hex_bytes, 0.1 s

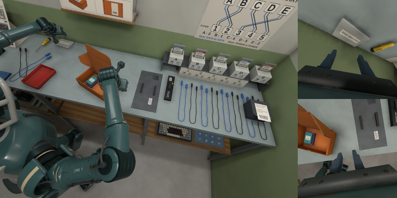R -110 597 413, 4 93 37, 99 1 -14, 30. L -617 685 945, -11 76 64, -99 -1 -15, 64. Base. Camera 779, 7 86 51, 100 -8 0

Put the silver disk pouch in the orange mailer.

800800800800800800BA884E8058878008008006B6800800800
